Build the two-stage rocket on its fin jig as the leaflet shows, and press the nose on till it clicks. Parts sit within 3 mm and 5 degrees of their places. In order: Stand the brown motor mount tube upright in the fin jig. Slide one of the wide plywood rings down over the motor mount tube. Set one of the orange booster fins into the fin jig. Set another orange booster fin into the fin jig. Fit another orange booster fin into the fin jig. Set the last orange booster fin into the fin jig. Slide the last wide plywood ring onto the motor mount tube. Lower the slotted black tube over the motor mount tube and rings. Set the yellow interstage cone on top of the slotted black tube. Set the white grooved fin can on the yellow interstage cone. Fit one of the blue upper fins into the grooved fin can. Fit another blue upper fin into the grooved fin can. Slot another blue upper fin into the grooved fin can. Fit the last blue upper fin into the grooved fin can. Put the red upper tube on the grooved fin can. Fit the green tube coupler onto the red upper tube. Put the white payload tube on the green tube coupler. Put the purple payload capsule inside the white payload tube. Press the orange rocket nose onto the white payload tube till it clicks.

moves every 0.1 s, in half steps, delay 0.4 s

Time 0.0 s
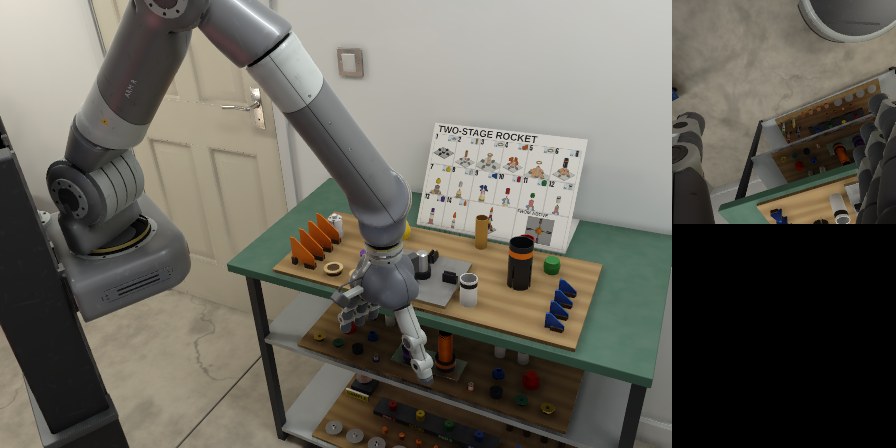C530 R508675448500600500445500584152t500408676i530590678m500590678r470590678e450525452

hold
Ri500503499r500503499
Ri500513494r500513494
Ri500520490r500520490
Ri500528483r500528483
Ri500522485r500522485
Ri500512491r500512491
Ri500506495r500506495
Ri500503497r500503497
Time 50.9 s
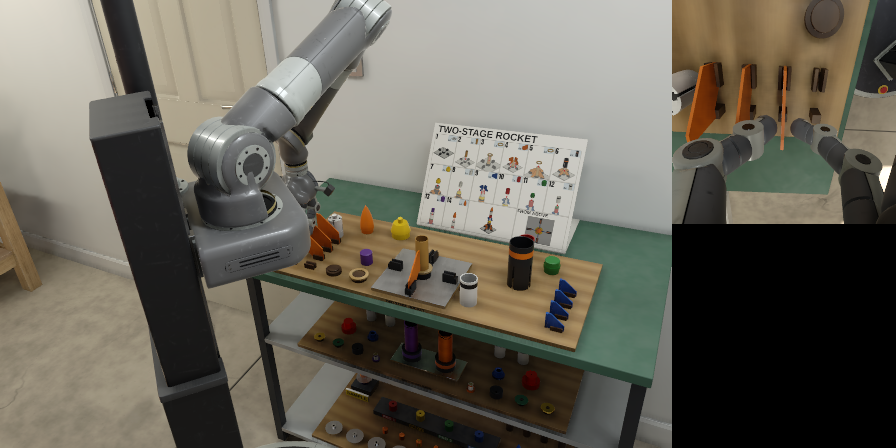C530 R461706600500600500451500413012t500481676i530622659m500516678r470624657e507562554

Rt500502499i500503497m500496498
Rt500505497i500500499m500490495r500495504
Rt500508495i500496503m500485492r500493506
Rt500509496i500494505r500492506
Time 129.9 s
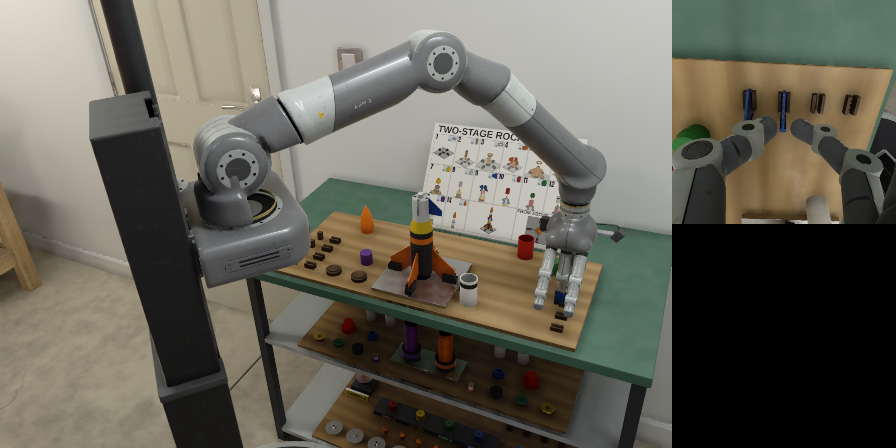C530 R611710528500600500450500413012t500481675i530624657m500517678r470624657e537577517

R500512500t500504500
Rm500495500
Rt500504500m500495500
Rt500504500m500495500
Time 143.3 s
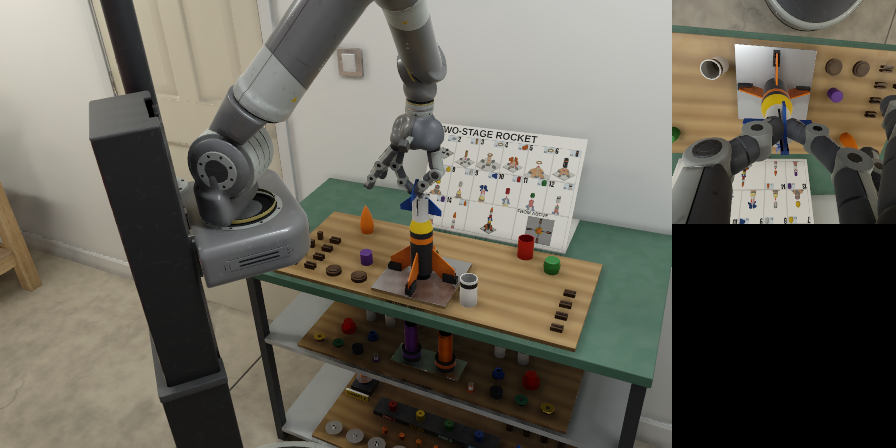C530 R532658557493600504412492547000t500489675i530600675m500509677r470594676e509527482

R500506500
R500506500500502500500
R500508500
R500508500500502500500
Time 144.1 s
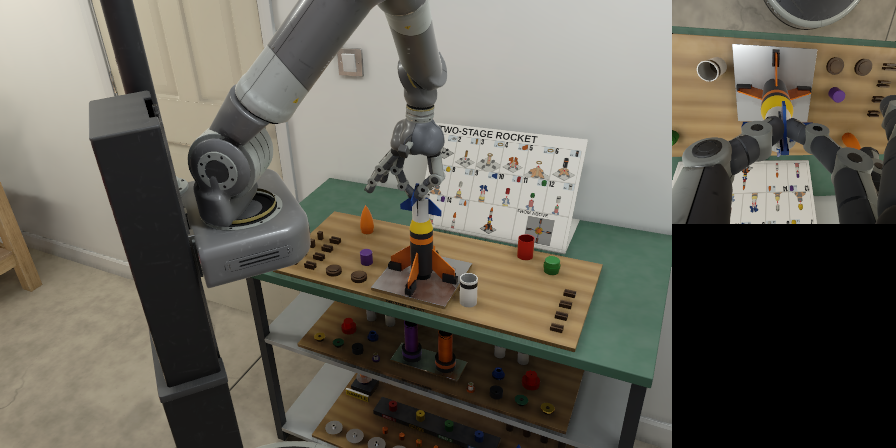C530 R531660557493600504413491549000t500489675i530600675m500509677r470594676e510528483

hold
hold
R501508502
R501516502500502500500
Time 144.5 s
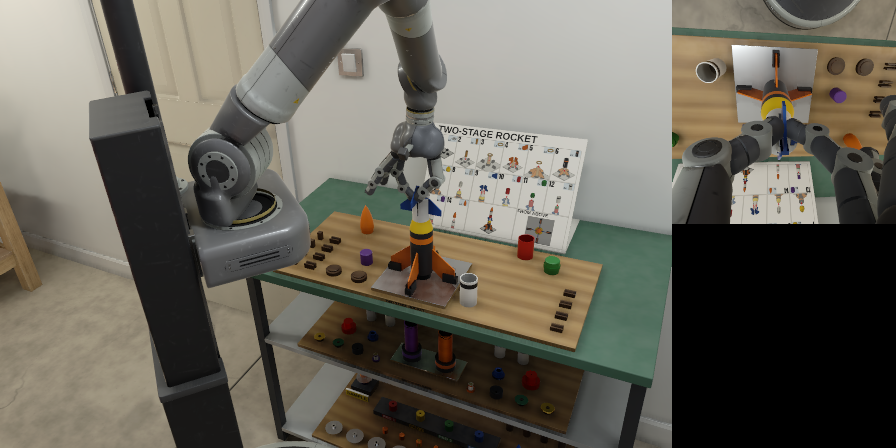C530 R531661557493600504413491549000t500489675i530600675m500509677r470594676e511528483

R501530502
R500540500500500500500
R499534498
R500522500
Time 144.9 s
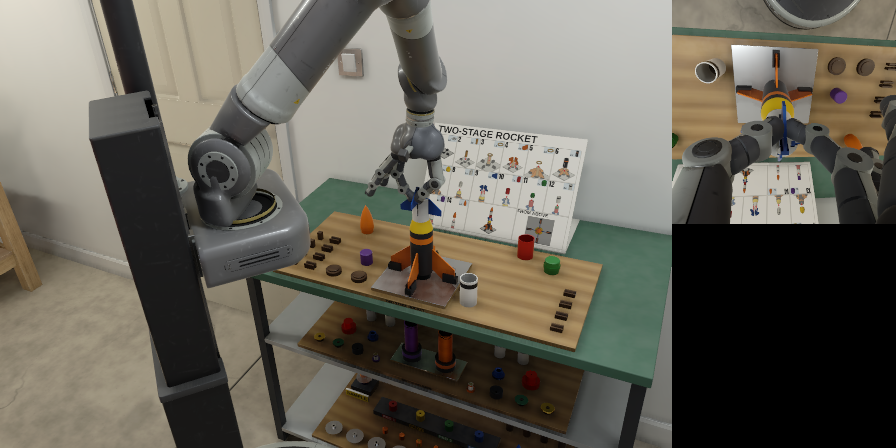C530 R531663557493600504414491550000t500489675i530600675m500509677r470594676e512529484

R499510498
R500502500
hold
hold
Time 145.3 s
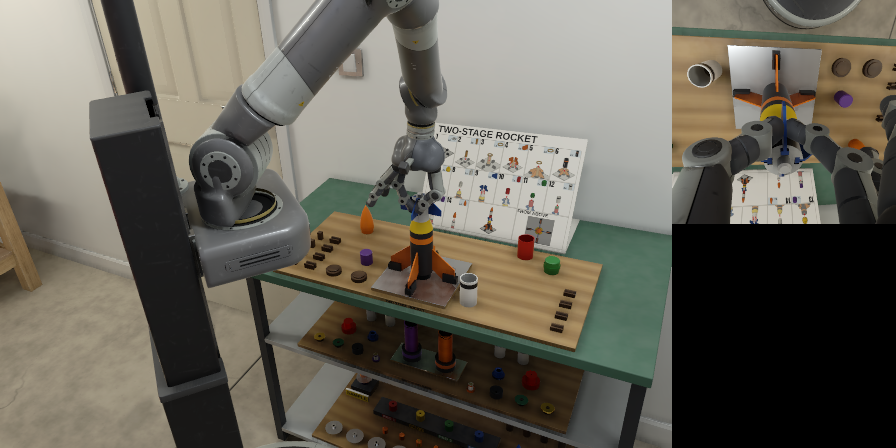C530 R531670557492600504414491550000t500489675i530600675m500509677r470594676e516532486

hold
hold
hold
hold
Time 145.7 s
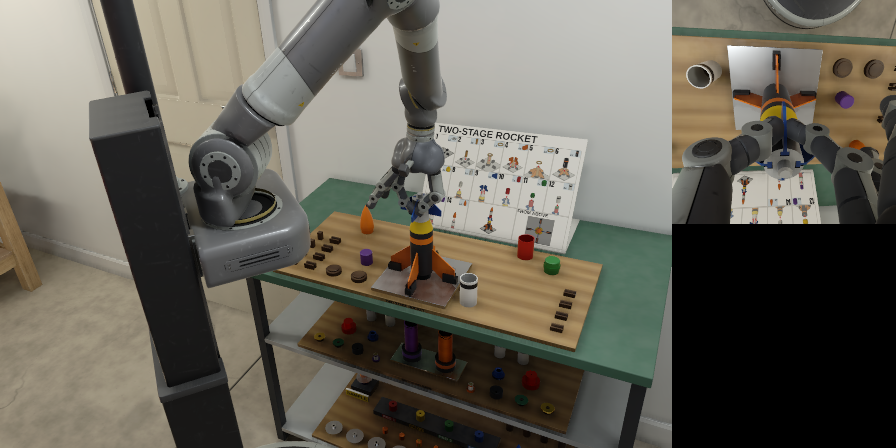C530 R531670557493600504414491550000t500489675i530600675m500509677r470594676e516532486

hold
hold
hold
Rt500511495m500481491
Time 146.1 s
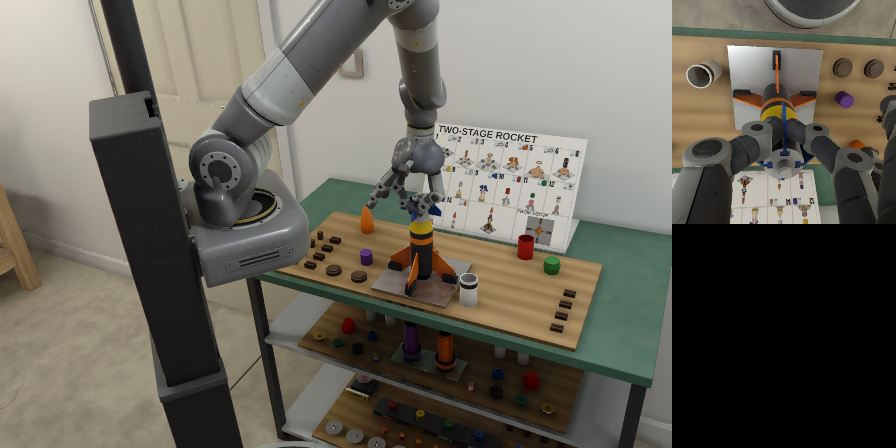C530 R531670557493600504414491550000t500489675i530600675m500509677r470594676e516532486

Rt500503499m500495498
Rt500499500m500501500
Rt500498500m500502500
Rt500496500m500503500
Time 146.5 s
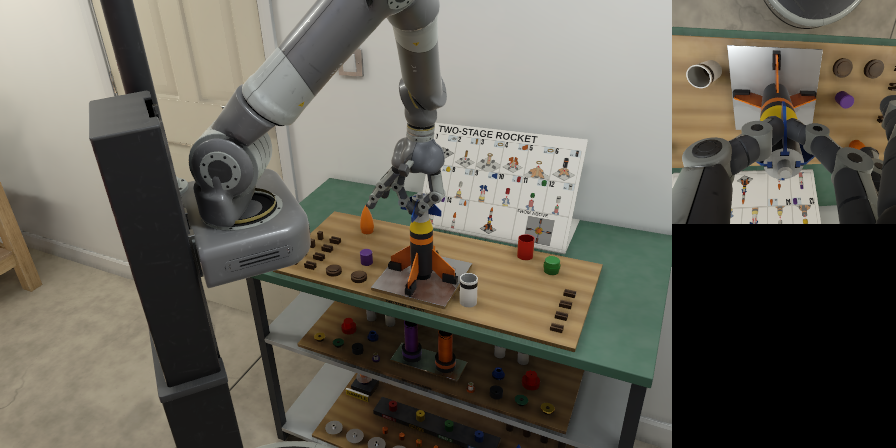C530 R531670557493600504414491550000t500489675i530600675m500509677r470594676e516532486

Rt500495500i500503498m500504500r500504498
Rt500494500i500514492m500505500r500515493
Ri500519487r500522488
Ri500517488r500519488
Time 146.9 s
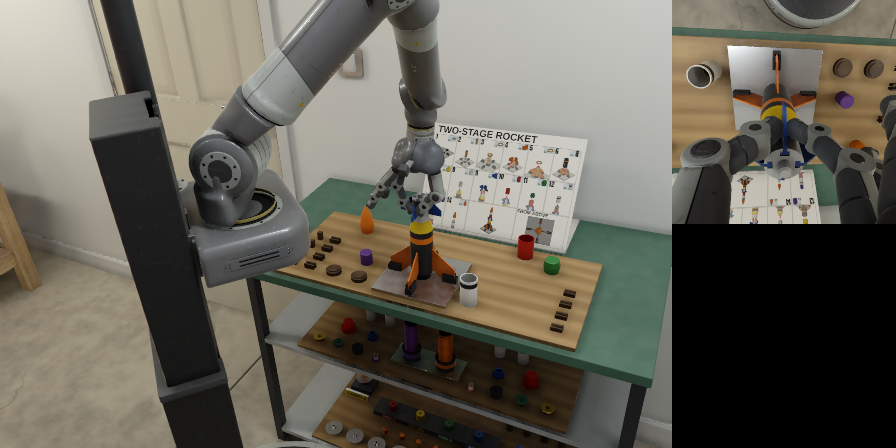C530 R531670557493600504414491550002t500487675i530600675m500512678r470594676e516532486

Ri500510492r500515489
R500496500t500496500i500509493m500503500r500510492
R500480500m500503500
R504456500i500504496r500503497
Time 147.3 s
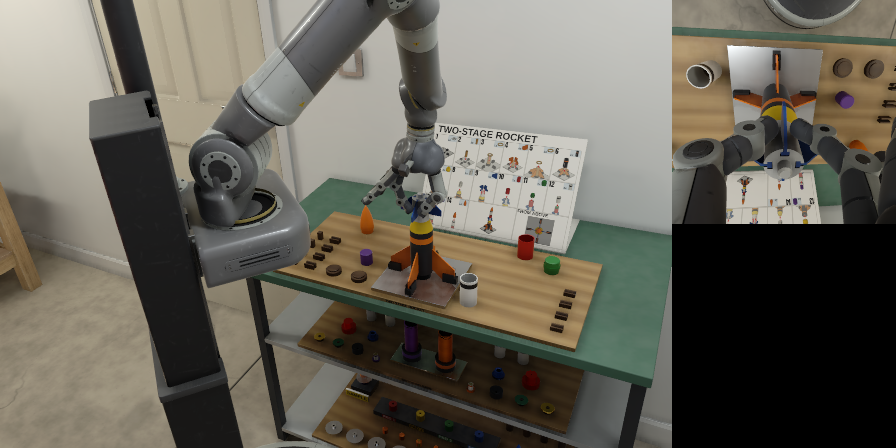C530 R531670557493600504414491550012t500481675i530614666m500517678r470614666e516532486

R516426505
R539420513499500498500t500494500i500504496m500506500r500501499
R576458527t500486500m500515500r500501499
R608500539497500499500t500484500m500516500
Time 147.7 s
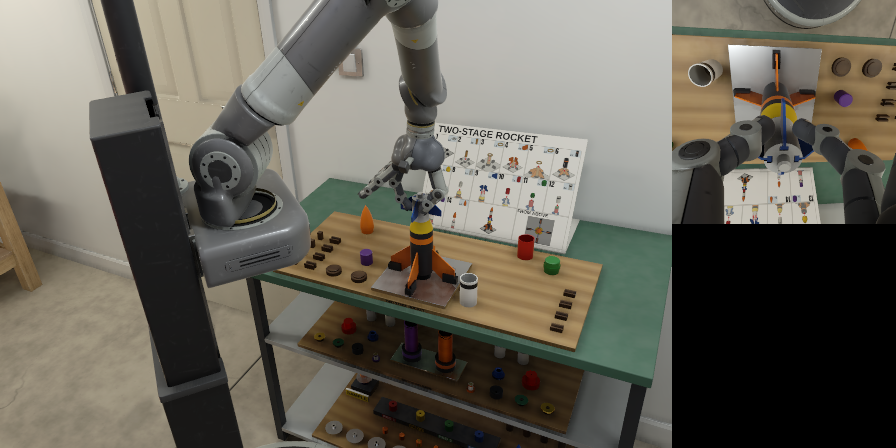C530 R532667557493600504414491549017t500478675i530621660m500519678r470623658e515531486

R622526543496500497500e567566539
R619530542497500495500e562570541
R615530539
R617532538499500494500
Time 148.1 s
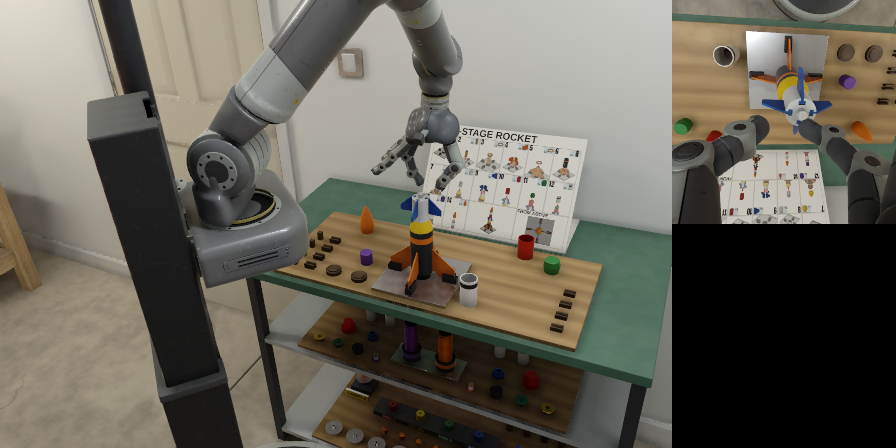C530 R547656562494600504413493549040t500468676i530621660m500531678r470624657e515532486

R621534541499500494500
R618536540499500494500
R610548538499500494500
R598568533499500494500
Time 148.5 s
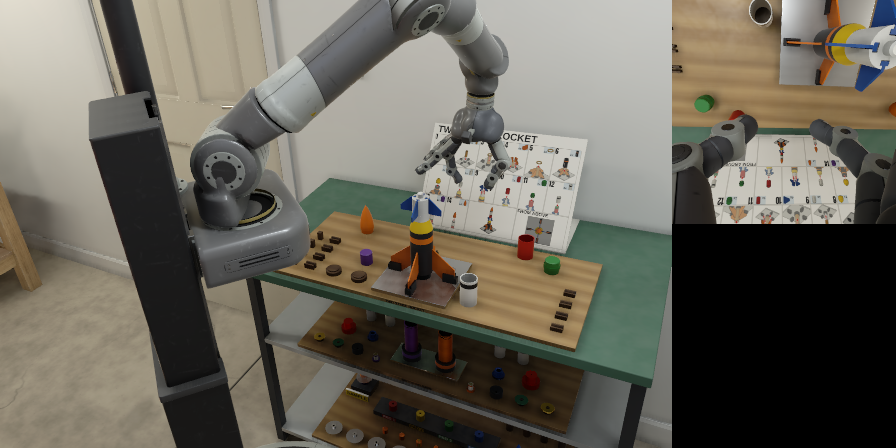C530 R570661570495600502413495549052t500461675i530621660m500536678r470624657e525544493

R576594527499500494500
R551612518
R523618508e515592524
R508608502e510576510
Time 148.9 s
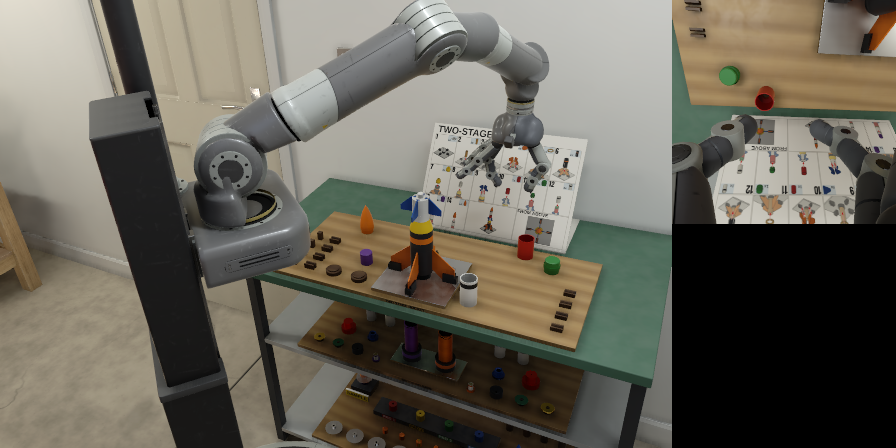C530 R597673578498600500413498549052t500461675i530621660m500537678r470624657e536568511

R503580501
R500548500
R500520500
hold
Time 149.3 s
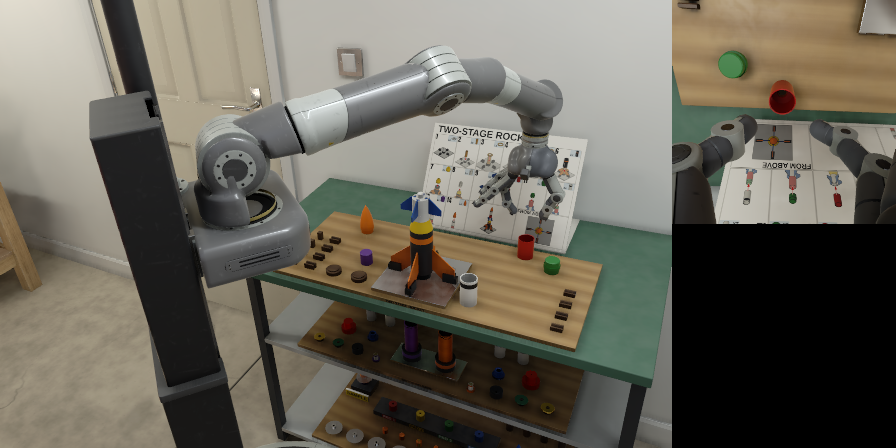C530 R604697581499600500413499550052t500461675i530621660m500537678r470624657e539589518

hold
hold
R500510500
R499522498
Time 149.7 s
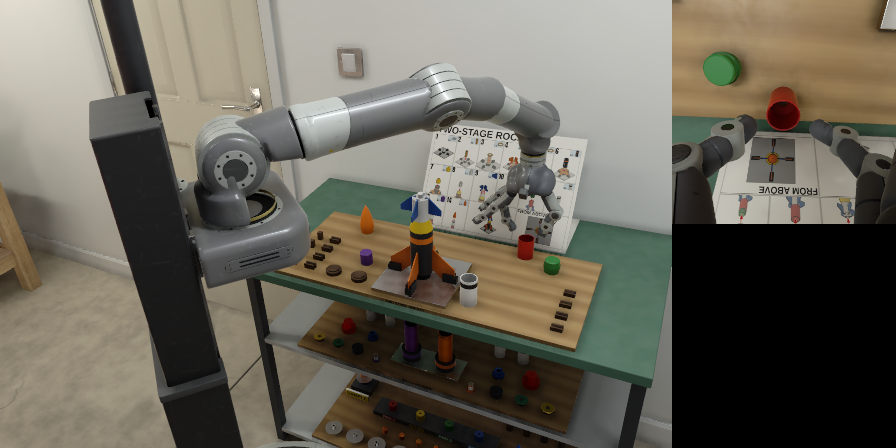C530 R604703581500600500413500550052t500461675i530621660m500537678r470624657e539593519

R497536499
R498540501
R498536501499498498500
R500522500t500503500i500504496m500496500
R500510500500500500500t500504500m500495500
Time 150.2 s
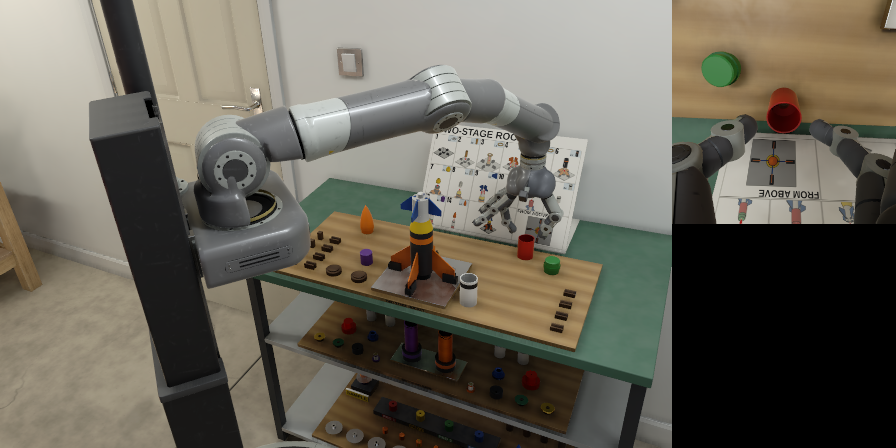C530 R604706581500600500413500550052t500461675i530621660m500537678r470624657e539596519

R502502499m500495500
Rt500504500i500504496m500495500
Rt500504500m500495500
Rt500504500m500495500
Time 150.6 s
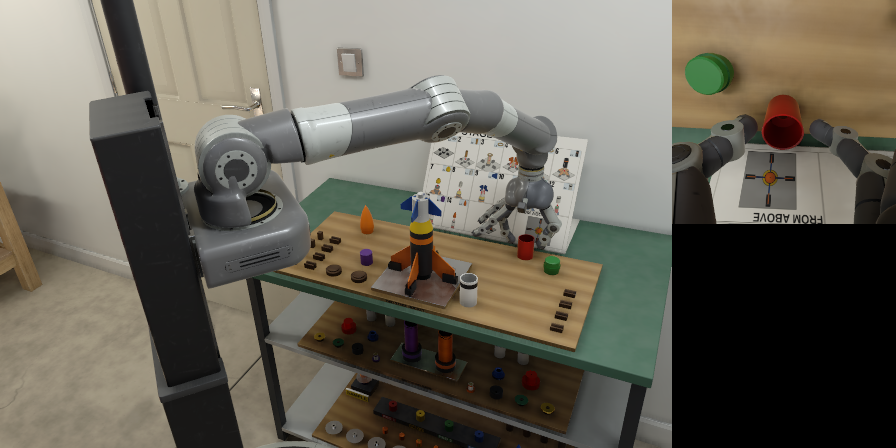C530 R604713581500600500413501549050t500462675i530621661m500535678r470624657e539600521

Rt500504500m500495500
Rt500499500m500499500
Rt500503499i500504497m500494498r500498502
Rt500507498i500499500m500489496r500495504
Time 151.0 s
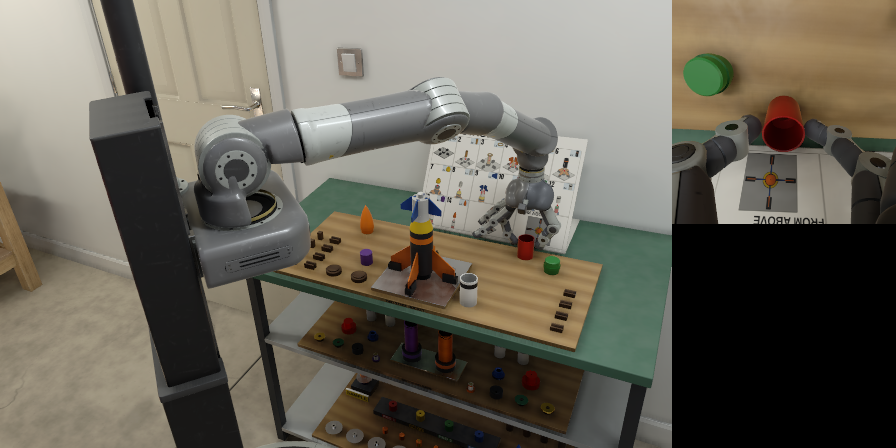C530 R604713581500600500413500549039t500466675i530620661m500529678r470624657e539600521

R500498500t500510498i500495504m500486496r500493506
R500484500i500492506m500487496r500492506
R500464500i500492506m500487496r500492506
R497432499t500509498i500492506m500486496r500492506
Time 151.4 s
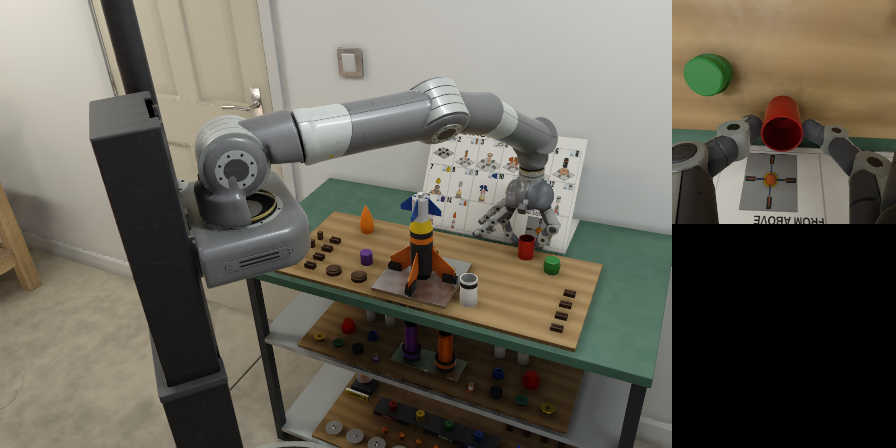C530 R604713581500600500413500549036t500467675i530621660m500527677r470623658e539600521

R492408498i500492505r500492505
R474394494i500492505r500492505e498408462
R450396488r500492505
R428408480i500494503r500492505
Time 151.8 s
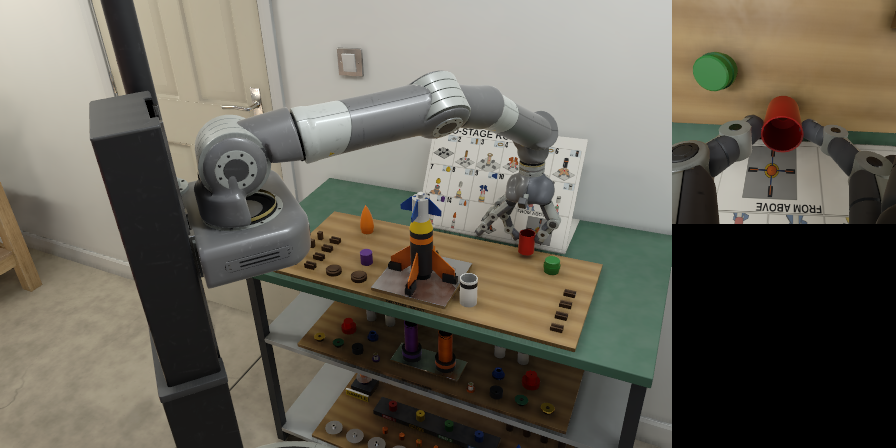C530 R604705581500600500413500549034t500469675i530612667m500526677r470613666e539594519

R412422477i500495503r500492504
R404430475i500495502r500491504
R401432474i500496502
R403434473e461416453
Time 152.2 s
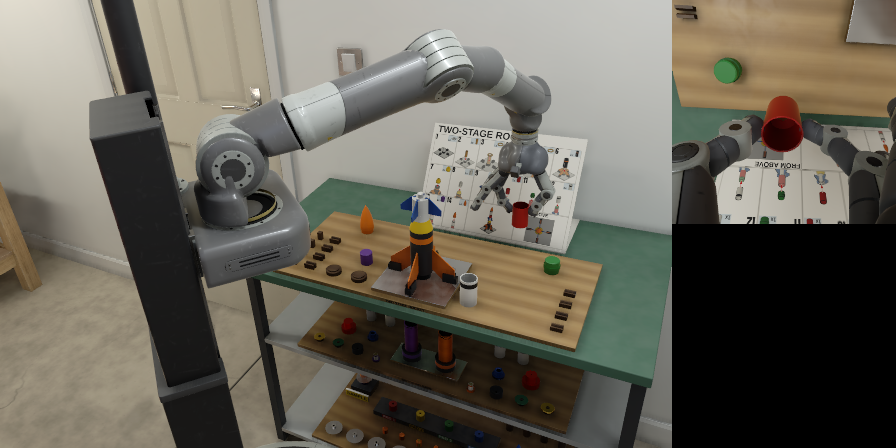C530 R594683578501600500413501549034t500469675i530603672m500526677r470603672e537571510

R402434476i500496501
R402434476500500504500
R402432476
R402432476
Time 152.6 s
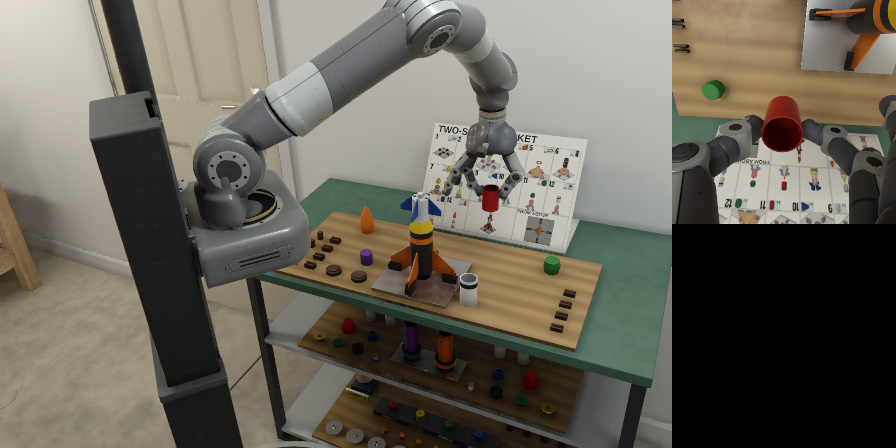C530 R573668573502600500413501549034t500469675i530598675m500526677r470595675e528549499

R402436476
R408450478
R420468480
R453498489
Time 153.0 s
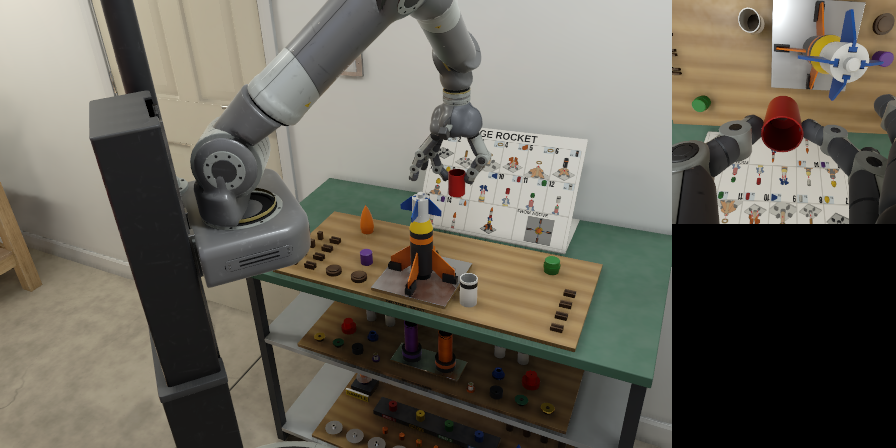C530 R551653568501600501413500549034t500469675i530594676m500526677r470595676e515532492

R485520497e511510499
R501520502
R503508501
hold
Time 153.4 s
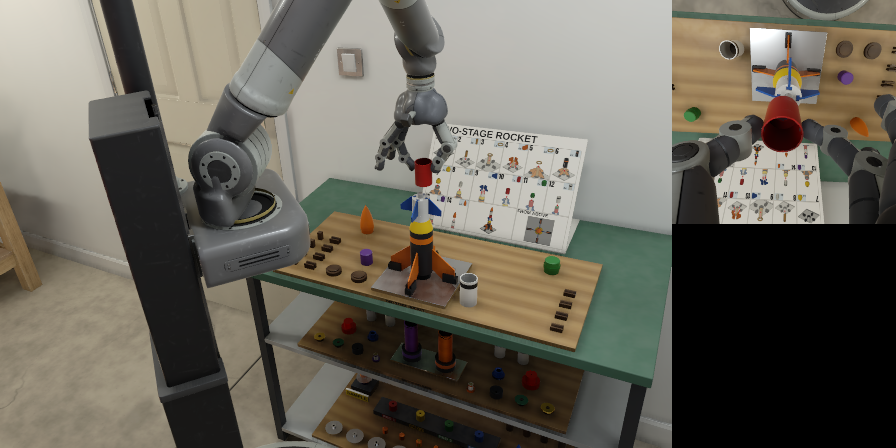C530 R535647564501600501413501549034t500469675i530594676m500526677r470595676e503522488

hold
R499508503499500498500
R497516504
R496518502497500499500
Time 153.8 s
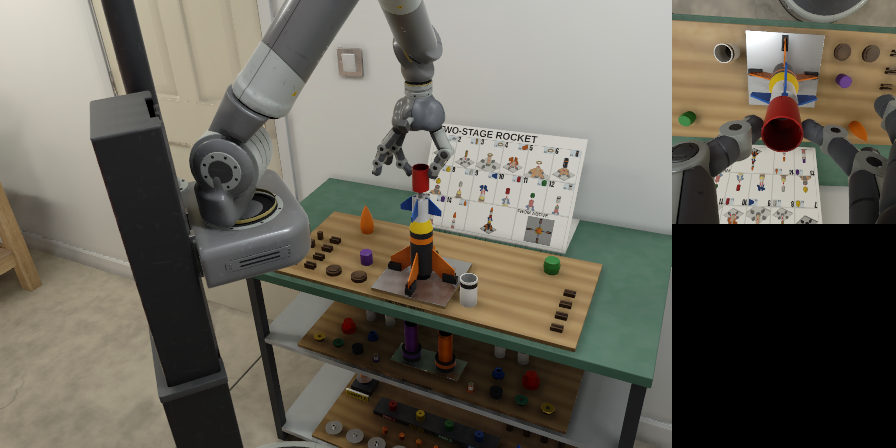C530 R535649564500600500413500549034t500469675i530594676m500526677r470595676e505523488

R500518500
R502516499
R500516500
hold
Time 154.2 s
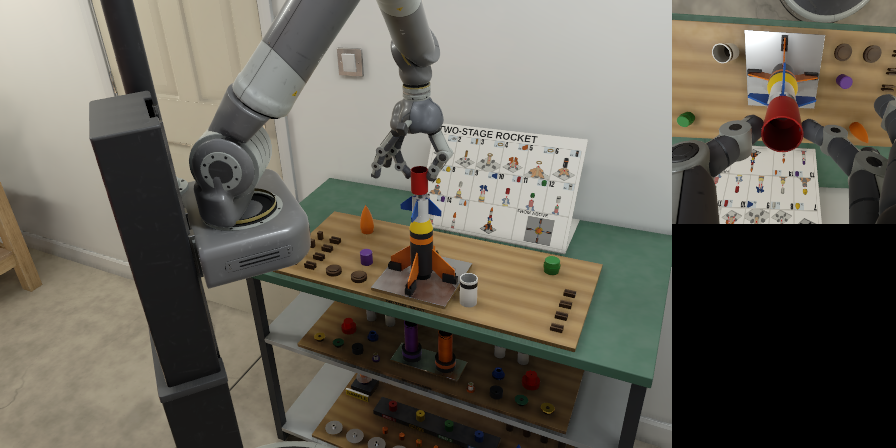C530 R534652564500600499413501549034t500469675i530594676m500526677r470595676e506524490

R500502500
hold
hold
Rt500505499m500493499
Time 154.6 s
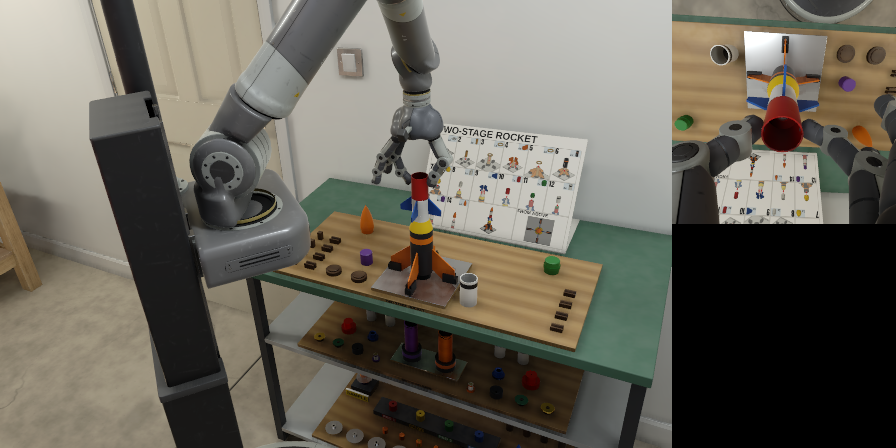C530 R535655564500600499413501549034t500469675i530594676m500526677r470595676e508526491

Rt500499500m500499500
Rt500498500m500501500
Rt500497500m500502500
Rt500497500m500504500
Rt500496500i500502499m500505500r500502499
Rt500498500i500507497m500505500r500507497
Ri500518490r500518490
Ri500520488r500520488
Ri500519488m500501500r500519488
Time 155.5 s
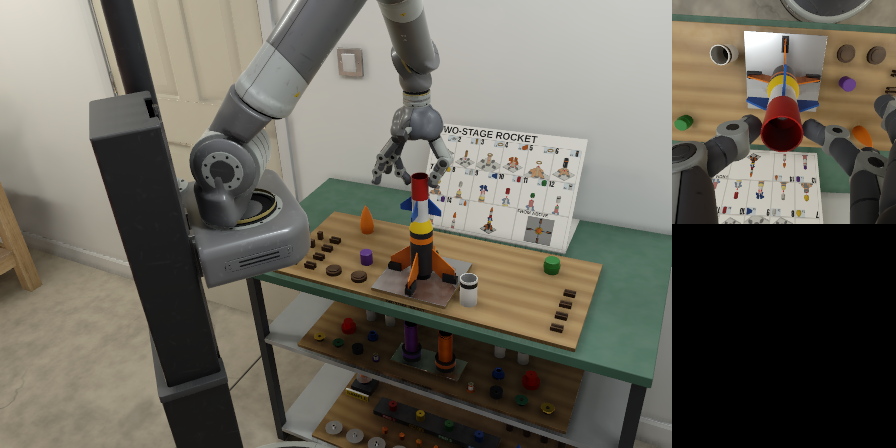C530 R535655564500600499413501549041t500465676i530595676m500530678r470595676e508526491

R500492500t500499500i500513491m500501500r500513491
R500476500i500508494r500508494
R509454500i500504496m500501500
R524430498r500502498
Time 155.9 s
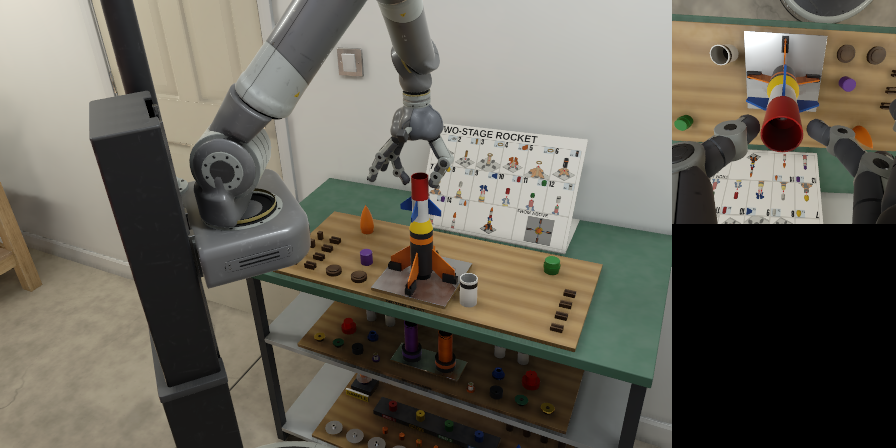C530 R535655564500600499413501549047t500464676i530610668m500534678r470610668e508526491

R554438498i500501499
R589478497500500500500i500505496
R615510498i500505496r500503498
R623524499i500502498e566556505
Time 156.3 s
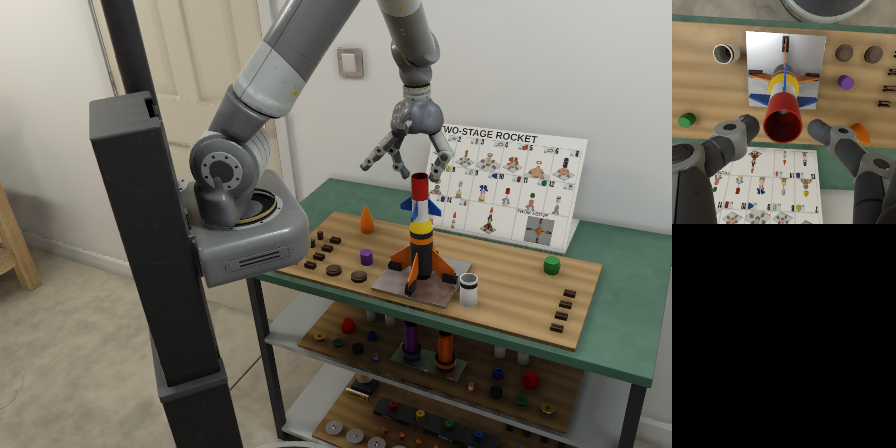C530 R536648564501600499413501549048t500463676i530623659m500535678r470624658e504522489

R620524498502500499500r500502498
R617524497i500501499
R617524497
R618526499
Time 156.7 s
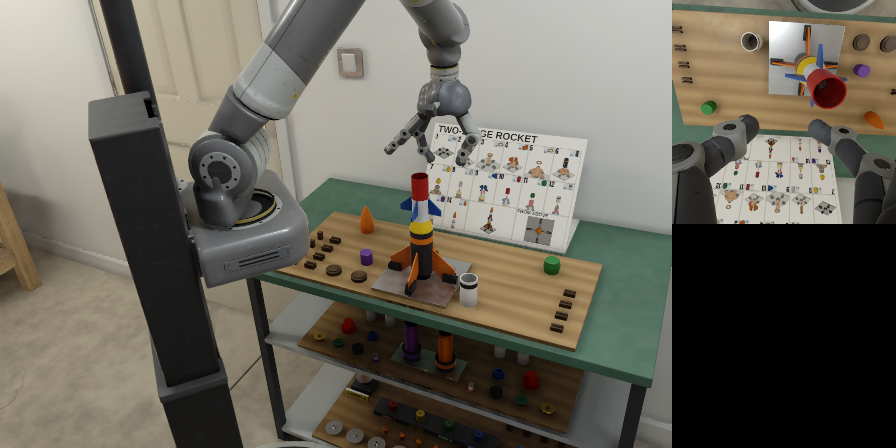C530 R556644563500600499413501549049t500463676i530625657m500535678r470623658e513530489

R618528499
R615534498
R606550499
R593570499501500497500e542598531
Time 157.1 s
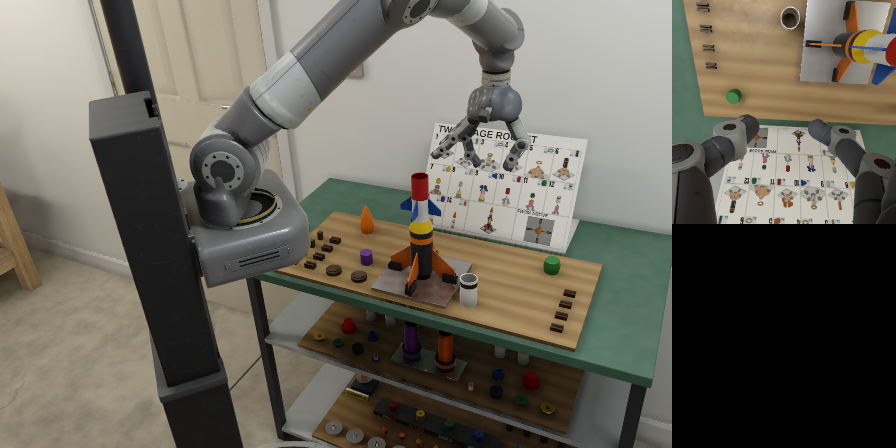C530 R582649563500600500413500549049t500463676i530623659m500535678r470625657e526544493

R571592500
R545608498
R523616501
R510620501
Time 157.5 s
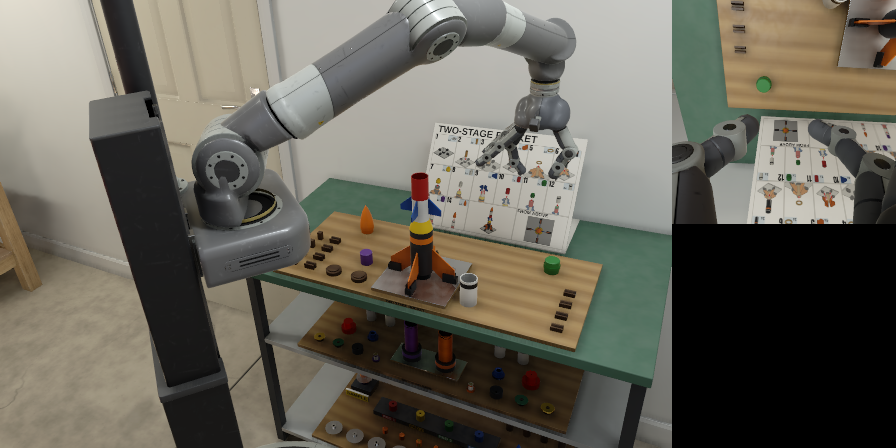C530 R606658562500600500413500549049t500463676i530623658m500535678r470625657e536564501

R501620502
R498614501
R498592501
R499562503
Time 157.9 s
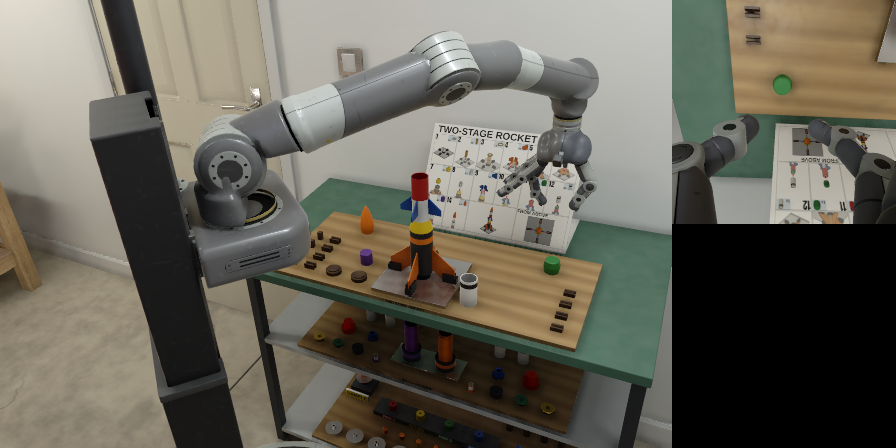C530 R615678562499600500413500549049t500463676i530623658m500535678r470625657e540578505

R498532501502500499500
R500512500
hold
hold
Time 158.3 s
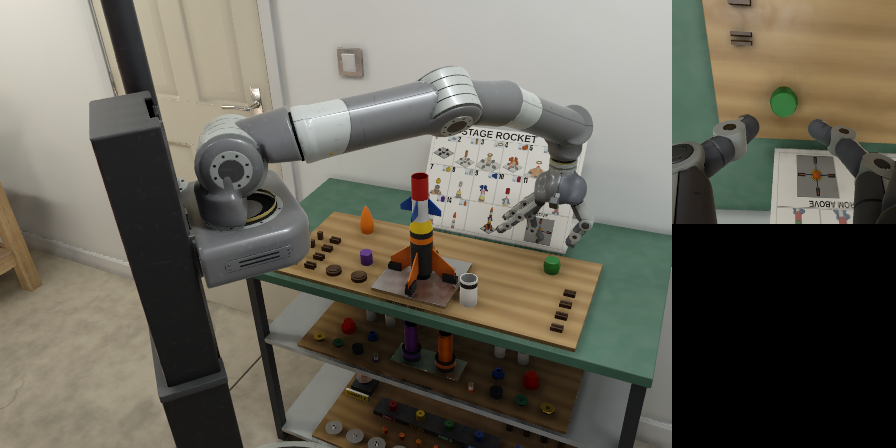C530 R615704562500600500413500549049t500463676i530623658m500535678r470625657e542595509

R500510500
R500522500
R498534501
R500540500
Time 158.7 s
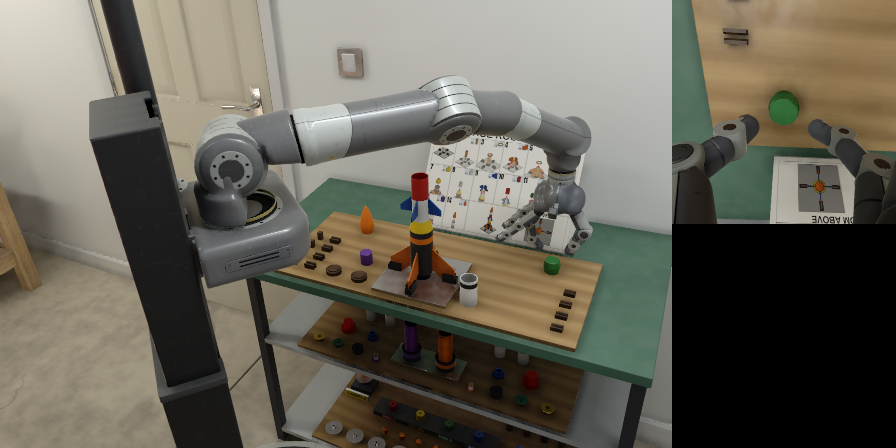C530 R615706562500600501413500549049t500463676i530623658m500535678r470625657e542596509

R500534500
R500524500t500504500i500501499m500496500
Rm500495500
R498502501t500505500m500495500
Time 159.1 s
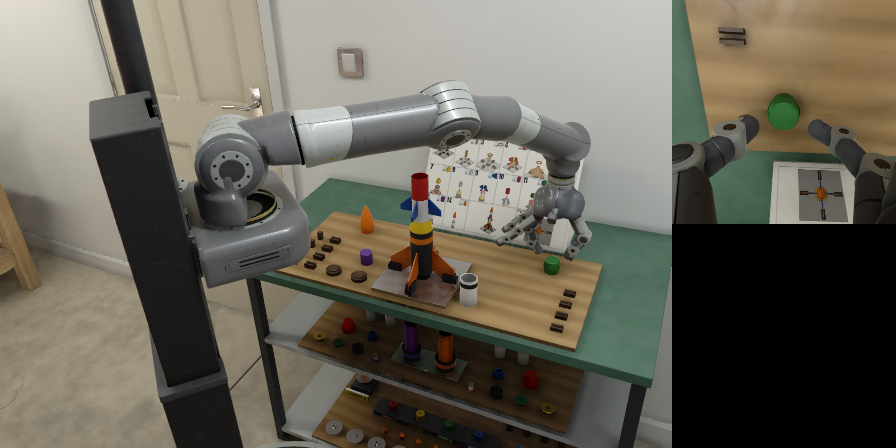C530 R615711562500600501413500549049t500463676i530623658m500535678r470625657e542600510

Rt500505500i500502498m500495500
R500500500t500504500m500495500
Rt500504500m500495500
Rt500504500m500495500
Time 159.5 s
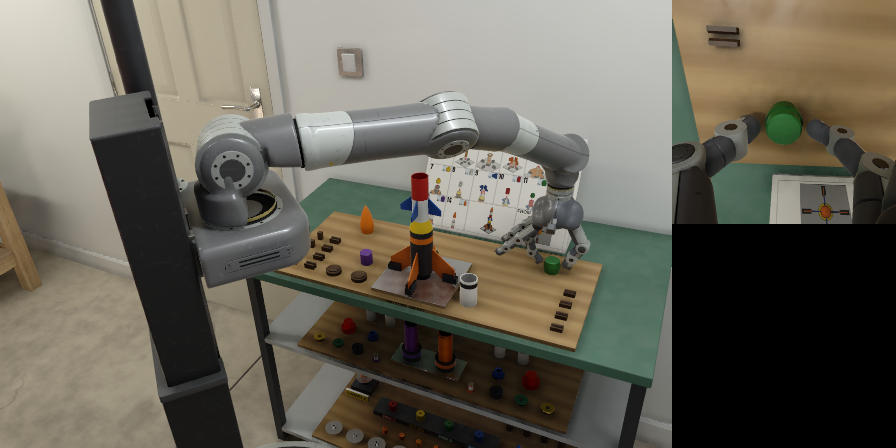C530 R615716562500600501413500549042t500466676i530623659m500531678r470625657e541604511

Rt500500501m500499500
Rt500503499i500501499m500494498r500498502
Rt500507498i500498502m500488496r500493506
R500498500t500510497i500493505m500485495e500502491
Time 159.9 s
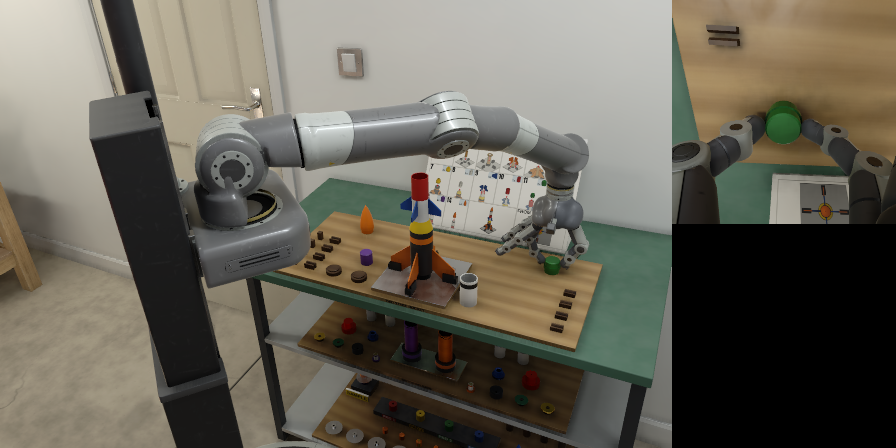C530 R615716562500600501413500549034t500470676i530622659m500527678r470625657e541604511

R500484500i500491507r500492506
R499466498t500510497i500492506m500486495r500492506
R500434500i500496503r500492506
R502404499r500492505
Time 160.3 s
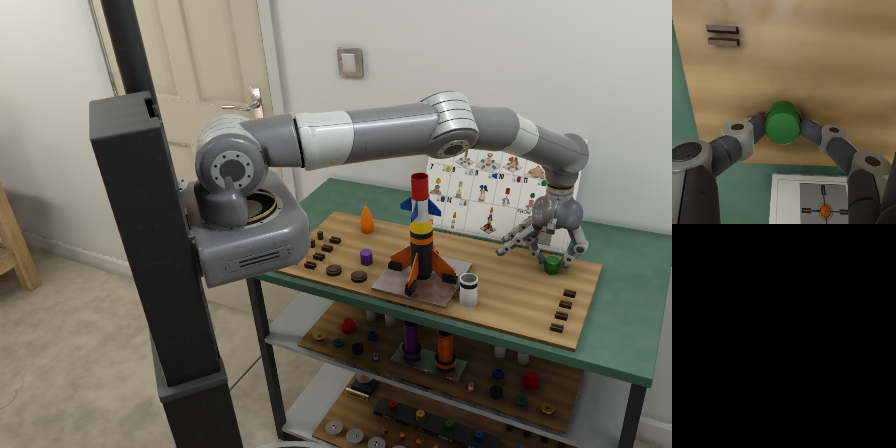C530 R615716562501600501413500549031t500471676i530620661m500525678r470621660e541604511

R502386499r500492505
R497382499i500499500r500492505
R493380499i500499500r500492505
R484380500r500492504e484422479
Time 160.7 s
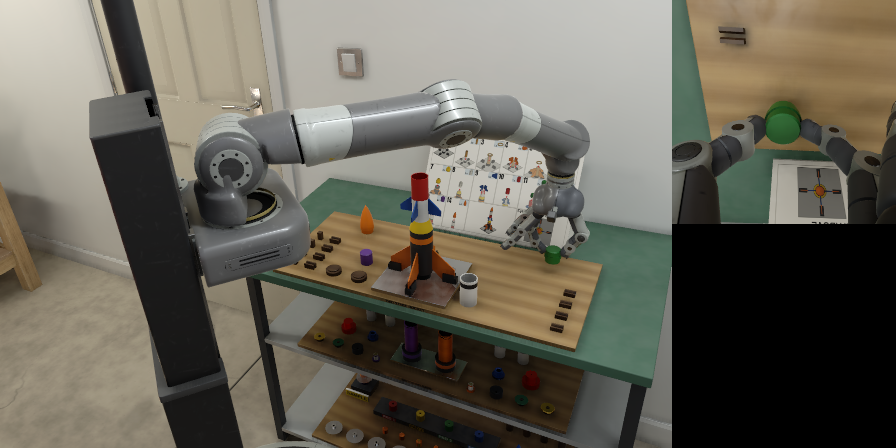C530 R615702562501600501413500549030t500471676i530608670m500525678r470611668e542593507

R464388501i500495503e476416470
R444398501i500493504r500496502e470408466
R421414502r500496502e465406465
R403430503
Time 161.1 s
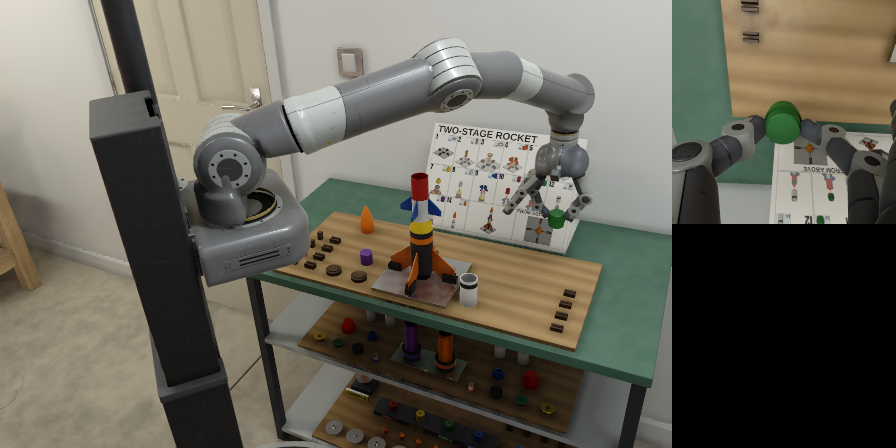C530 R614676562501600501413501549030t500471676i530607670m500525678r470601674e539575503

R392446502i500497501
R386456501
R385460502
R385460502i500497501e449434473
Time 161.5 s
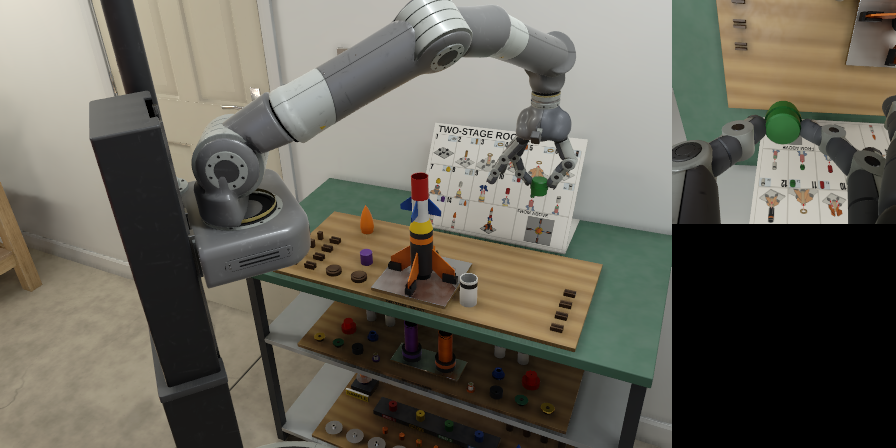C530 R597657562501600501413501549030t500471676i530601674m500525678r470596676e532554495

R386460504
R386460504
R386460504
R385462502
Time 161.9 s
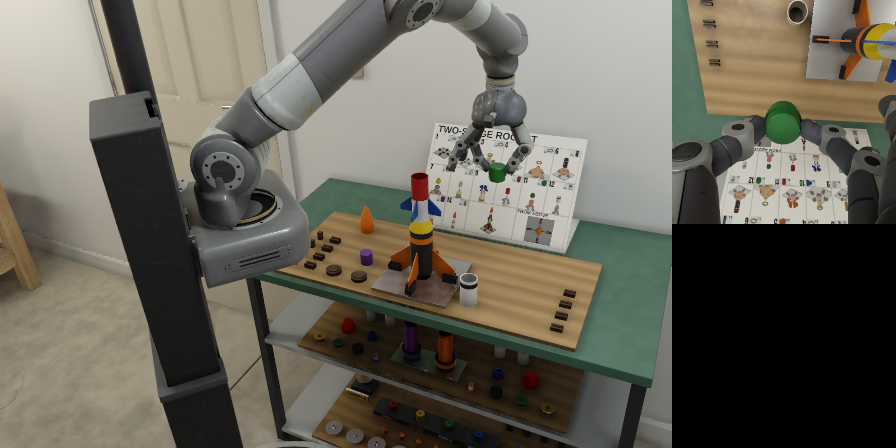C530 R576649563502600501413501549030t500471676i530598675m500525678r470595677e523540491

R394474501
R410490502
R447512504502500504500
R481528503
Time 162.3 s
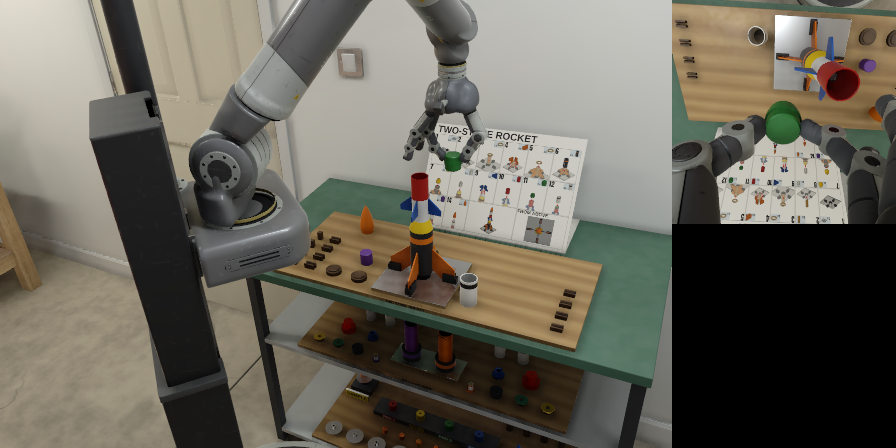C530 R547639563502600501413501549030t500471676i530596676m500525678r470595677e505523486

R501522502
hold
hold
hold
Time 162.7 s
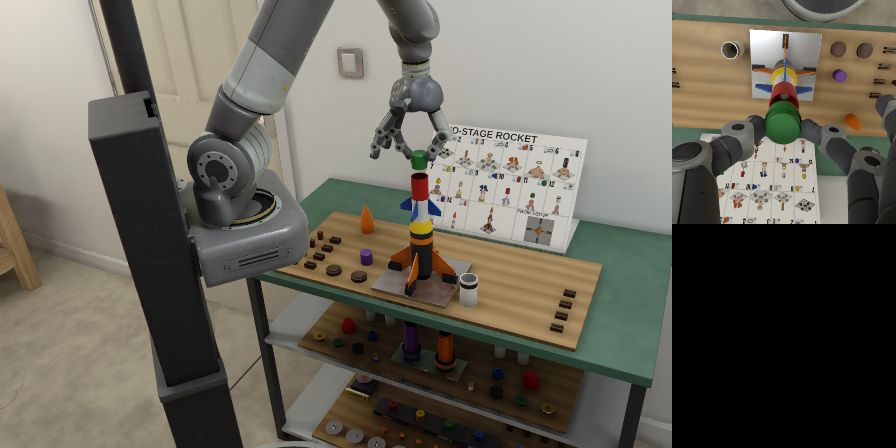C530 R535641564501600501413500549030t500471675i530596676m500525678r470595677e499519487

R500510500
R497518499e513510502
R497520499499500498500e513510502
R500518500
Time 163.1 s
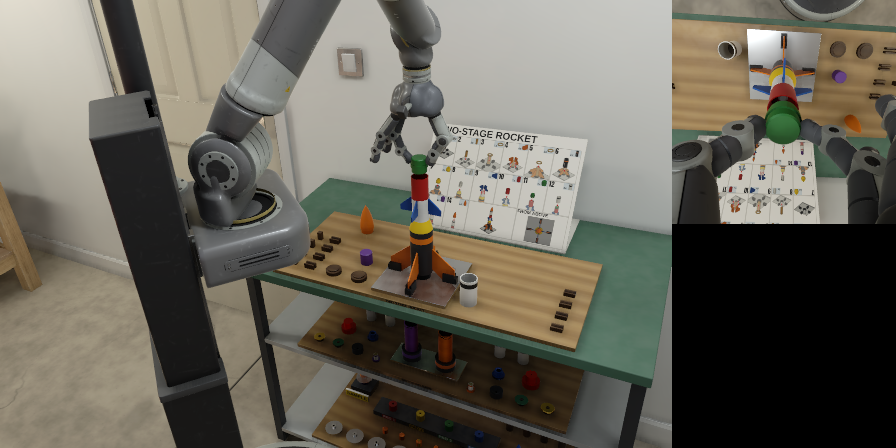C530 R535641564500600502413499549030t500471675i530596676m500525678r470595677e500520487

R501518502500500500500
R503518501
R502510499
hold
